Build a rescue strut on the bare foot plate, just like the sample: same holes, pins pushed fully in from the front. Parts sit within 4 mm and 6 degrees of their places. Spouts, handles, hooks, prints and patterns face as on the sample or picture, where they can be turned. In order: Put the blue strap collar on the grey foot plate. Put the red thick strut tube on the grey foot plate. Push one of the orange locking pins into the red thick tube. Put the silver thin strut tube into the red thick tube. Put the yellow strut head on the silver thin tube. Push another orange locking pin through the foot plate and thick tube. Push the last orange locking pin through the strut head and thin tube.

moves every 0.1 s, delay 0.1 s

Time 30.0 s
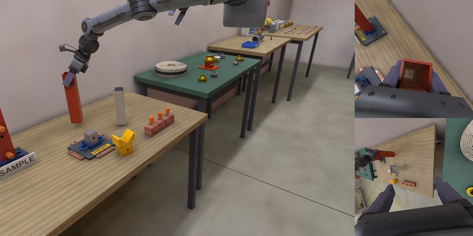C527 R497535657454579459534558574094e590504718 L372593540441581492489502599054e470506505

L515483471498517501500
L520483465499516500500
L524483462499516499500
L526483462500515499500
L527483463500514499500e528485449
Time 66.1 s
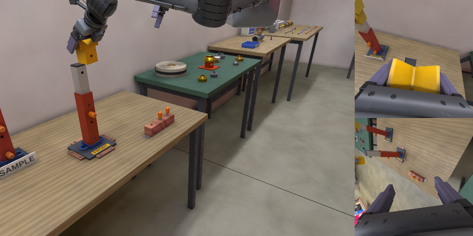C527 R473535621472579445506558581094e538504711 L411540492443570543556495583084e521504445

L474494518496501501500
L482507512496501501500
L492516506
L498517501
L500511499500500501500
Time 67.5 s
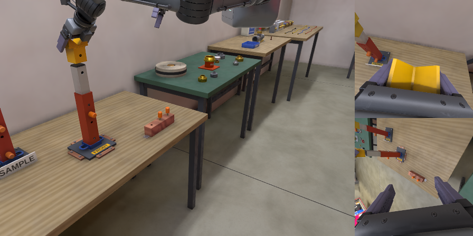C527 R473535622472579445506558581094e538504711 L402544498442571540557500582084e514504452

hold
L499504500500500499500
L498510500
L499512501
L500512501
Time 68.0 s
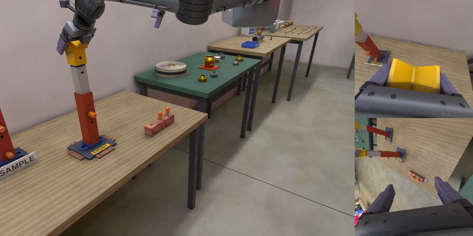C527 R473535622472579445506558581094e538504711 L402548498443571540557499582084e513505453

L500516500
L500520500
L500521500
L500519500
L500514499
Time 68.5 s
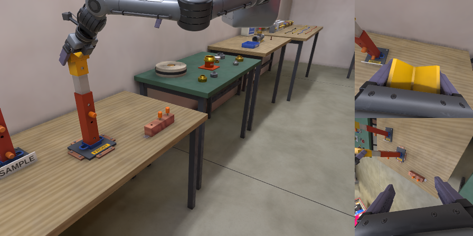C527 R473535622472579445506558581094e538504711 L402559498443571540557499582084e514510453

L500508499
L500503500
hold
hold
L500501500500500500510
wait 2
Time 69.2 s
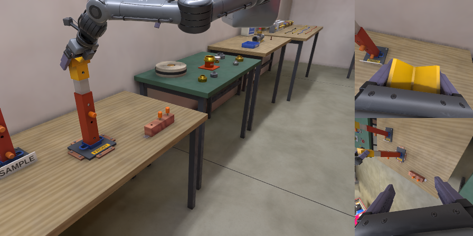C527 R473535621472579445506558581094e538504711 L402561498443571540557499582084e514511453

hold
hold
hold
hold
hold
L500491500
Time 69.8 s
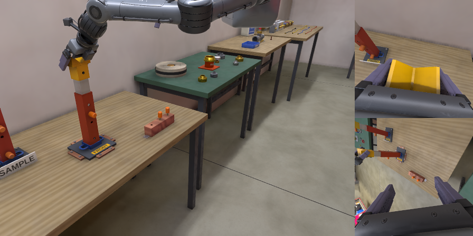C527 R473535621472579445506558581094e538504711 L402561498443571540557499582094e514511453

L500481500
L499472500
L500467500
L500462500
L502462500
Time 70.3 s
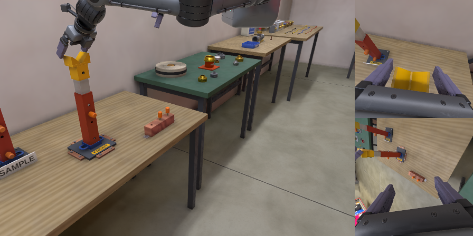C527 R473535621472579445506558581094e538504711 L402545498443571540557499582094e513504453

L508464503500499500500
L517470507501497500500
L528484512501496500500
L537499516500496500500
L541513519500497501500
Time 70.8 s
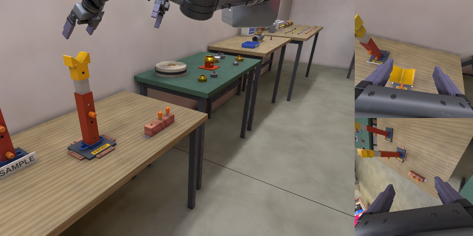C527 R473535621472579445506558581094e538504711 L414533503440571538552499585094e520502446

L541522520500497501500
L540528519
L538530519501498500500
L536533518501498500500
L535535518500498500460
